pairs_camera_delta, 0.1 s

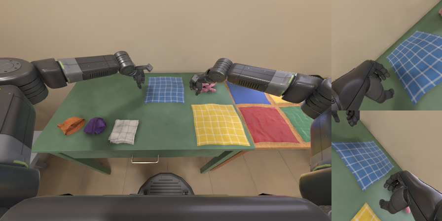R 168 -115 670, 0 61 80, -35 -75 57, 34, tips 15 23 124, 21 71 125, 4 71 126, -13 72 122, -28 73 109. L -148 -158 693, 0 61 79, -10 79 -60, 34, tips 15 -23 124, 21 -71 125, 4 -71 126, -13 -72 122, -28 -73 110. Base. Head 0 52. Camera 1418, 0 -60 -80

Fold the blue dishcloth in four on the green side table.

R: position x=-17 y=-23 z=+18 rotation rx=-0.1 ry=+2.4 rz=+3.2 grip=+1 thumb thumb_x=+0 thumb_y=+0 thumb_z=+0 index index_x=+0 index_y=+0 index_z=+0 middle middle_x=+0 middle_y=+0 middle_z=+0 ring ring_x=+0 ring_y=+0 ring_z=+0 little little_x=+0 little_y=+0 little_z=+0 | L: position x=+9 y=-10 z=+14 rotation rx=+0.3 ry=+0.0 rz=+0.0 grip=-1 thumb thumb_x=+0 thumb_y=-1 thumb_z=+0 index index_x=+0 index_y=+0 index_z=+0 middle middle_x=+0 middle_y=+0 middle_z=+0 ring ring_x=+0 ring_y=+0 ring_z=+0 little little_x=+0 little_y=+1 little_z=+0 | base forward=+0 left=+0 turn_left=+0.0
